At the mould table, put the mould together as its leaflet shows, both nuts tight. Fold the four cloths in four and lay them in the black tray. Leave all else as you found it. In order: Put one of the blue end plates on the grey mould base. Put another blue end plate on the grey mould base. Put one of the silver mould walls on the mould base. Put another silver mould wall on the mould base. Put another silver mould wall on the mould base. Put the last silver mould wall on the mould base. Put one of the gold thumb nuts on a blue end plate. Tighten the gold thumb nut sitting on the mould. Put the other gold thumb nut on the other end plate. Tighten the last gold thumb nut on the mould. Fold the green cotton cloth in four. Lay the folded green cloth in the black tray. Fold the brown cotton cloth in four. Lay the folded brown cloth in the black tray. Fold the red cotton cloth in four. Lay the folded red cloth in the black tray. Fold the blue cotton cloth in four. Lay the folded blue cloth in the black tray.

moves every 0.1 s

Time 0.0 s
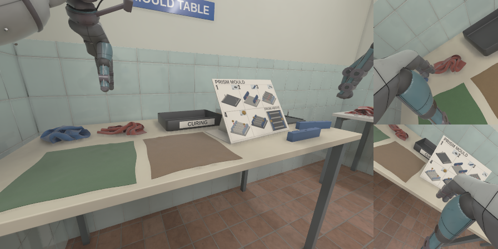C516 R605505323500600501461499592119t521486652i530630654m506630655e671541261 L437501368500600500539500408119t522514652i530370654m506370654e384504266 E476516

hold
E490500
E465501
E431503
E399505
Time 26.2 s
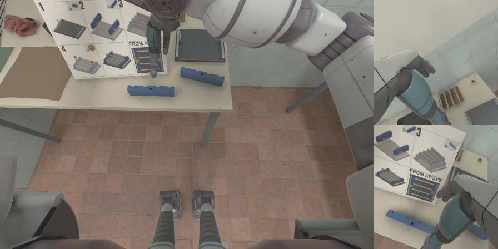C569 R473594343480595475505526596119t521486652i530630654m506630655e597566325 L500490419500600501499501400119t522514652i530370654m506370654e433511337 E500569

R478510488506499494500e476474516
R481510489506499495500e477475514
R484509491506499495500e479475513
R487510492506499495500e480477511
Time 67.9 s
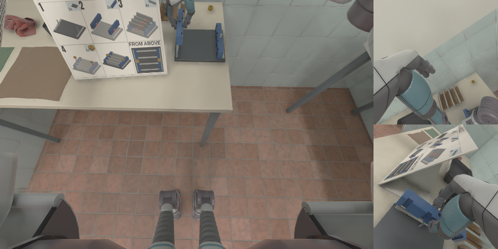C569 R492608409496599509400496503019t523538652i531577655m506578655e600539329 L500490419500600501499501400119t522514652i530370654m506370654e433511337 E500569

R500499498503501501500e504498499
R500497498502501501500e504498499
R500497498e503498499
R500497498501501500500e503498499
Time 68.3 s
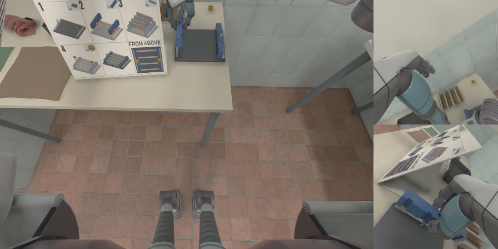C569 R492610409496599512400495504019t523538652i531577655m506578655e601539328 L500490419500600500499500400119t522514652i530370654m506370654e433511337 E500569

Re501497500
R500495499501500500500
hold
hold
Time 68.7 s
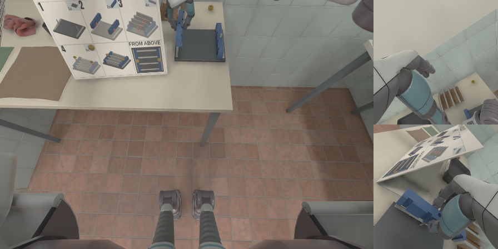C569 R492610409496599513400495504019t523538652i531577655m506578655e601538328 L500490419500600501499501400119t522514652i530370654m506370654e433511337 E500569

hold
hold
R501496499501499500500
R501497499502499500500
R501498499502498500500
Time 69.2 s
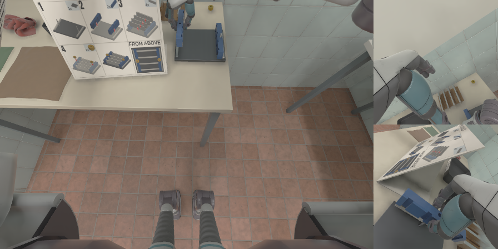C569 R492610409496599514400495503019t523538652i531577655m506578655e602539328 L500490419500600501499501400119t522514652i530370654m506370654e433511337 E500569

R501498498
R501499498
R500499499
R500499499
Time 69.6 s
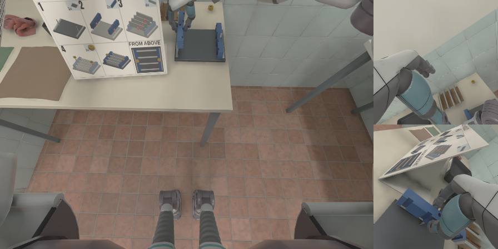C569 R492612409496599515400495502019t523538652i531577655m506578655e602540328 L500490419500600501499501400119t522514652i530370654m506370654e433511337 E500569

R500499499
R500499499
R500498499
R500497499e500499500
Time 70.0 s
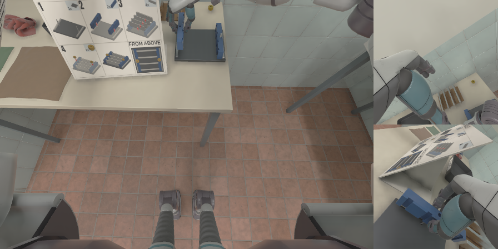C569 R492614409496599515400495502019t523538652i531577655m506578655e601541328 L500490419500600501499501400119t522514652i530370654m506370654e433511337 E500569

R500497498e500499500
Re500498500
R500496498
hold
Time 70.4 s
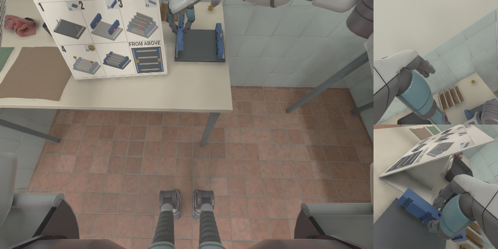C569 R492615409496599515400495502019t523538652i531577655m506578655e601542328 L500490419500600501499501400119t522514652i530370654m506370654e433511337 E500569

hold
R500497499501500501500
R500499499t501524493i498484494e500500501
R500501498e501501500
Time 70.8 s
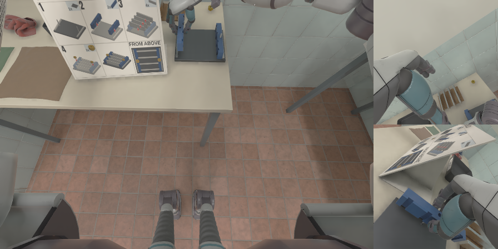C569 R492615409495599515400494502019t523538653i531577655m506578655e602542328 L500490419500600501499501400119t522514652i530370654m506370654e433511337 E500569

R500501499501499500500e499501501
R500503499e500503500
R500504499e499503500
R500505499501500501500e500504500
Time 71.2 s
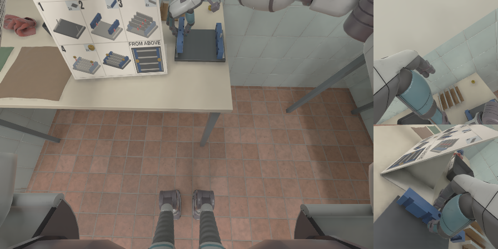C569 R492618409495599516400495501019t523537653i530577654m506577654e601544328 L500490419500600501499501400119t522514652i530370654m506370654e433511337 E500569

R500504499e500503500
R501504499501500500500e500503500
R500504499e499503500
R500504499e499503500
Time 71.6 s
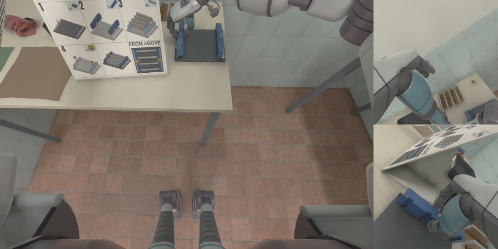C569 R492622409494598516400494501019t523537653i529577654m506577654e601546327 L500490419500600501499501400119t522514652i530370654m506370654e433511337 E500569

R500504499e500503500
R501502499t500525491m500492497e500502500
R500500499e500501500
R500498500e500499500
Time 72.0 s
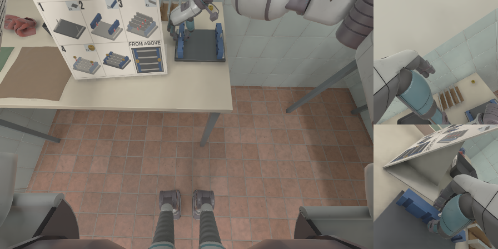C569 R492625409494598516400494501019t523537653i529577654m505577654e601548327 L500490419500600501499501400119t522514652i530370654m506370654e433511337 E500569

R500499499e499500501
hold
hold
hold
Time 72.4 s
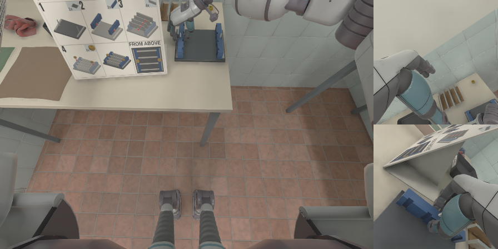C569 R492625409494598517400494501019t522537653i529577654m505577654e601548328 L500490419500600501499501400119t522514652i530370654m506370654e433511337 E500569

hold
hold
R500502500t500513497i500492498m500496499
R500501500t501500500i500499500m500499500
R500500500t500499500i500501500m500501500
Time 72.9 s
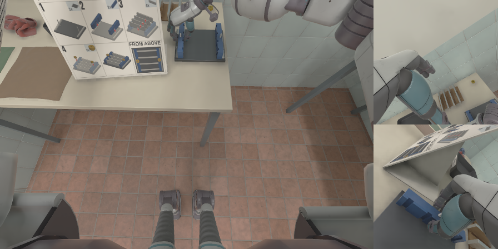C569 R492625410494598517400494501022t522536654i529577655m505577655e601548328 L500490419500600501499501400119t522514652i530370654m506370654e433511337 E500569

R500500500
Rt500500499i500501500m500501500
Ri500501500m500502500
Rt500496500i500505500m500506500
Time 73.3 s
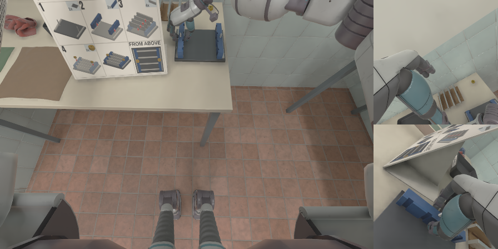C569 R492625409494598517400494501024t522534653i529579655m505579655e601548328 L500490419500600501499501400119t522514652i530370654m506370654e433511337 E500569

Rt499492500i500509500m500509500
Rm500508500
Rt499496500
hold
hold
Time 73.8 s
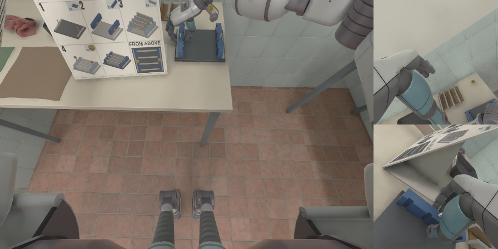C569 R492625409494598517400494501040t521527653i529588655m505588655e601548328 L500490419500600501499501400119t522514652i530370654m506370654e433511337 E500569

Rm501500500
R500500501
hold
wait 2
R500491500e501492501
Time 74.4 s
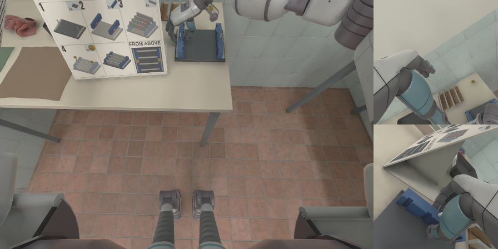C569 R492625410494598517400494501040t521527653i529588655m506588655e601548328 L500490419500600501499501400119t522514652i530370654m506370654e433511337 E500569

R500481500e503487501
R501470501e505482500
R502467501e504483500
R503464504496500499500e498481502
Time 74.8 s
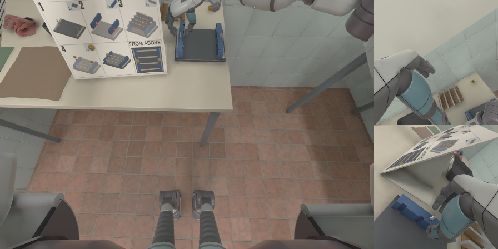C569 R492615410494598517400494501040t521527653i529588655m506588655e602542328 L500490418500600501499501400119t522514652i530370654m506370654e433511337 E500569

R504466506493501498500e492482505
R506470509491501497500e487484507
R507475510490501497500e485486507
R506480509491501497500
